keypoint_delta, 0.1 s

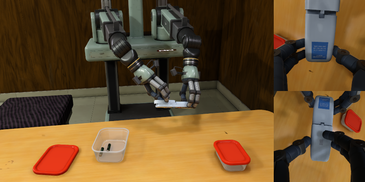R 85 391 906, 61 77 -19, 40 -51 -76, 28, tips 0 -23 145, 12 14 144, -12 29 147. L 181 424 917, -12 89 -45, -28 40 87, 41, tips 0 29 144, 12 -30 146, -12 -29 146. Camera 536, -1 37 93, 100 4 0

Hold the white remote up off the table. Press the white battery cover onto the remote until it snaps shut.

R505503500505492489493507511t500509498i500501501m500485497 L500500500504494487496505513t500460479i500534487m500531489
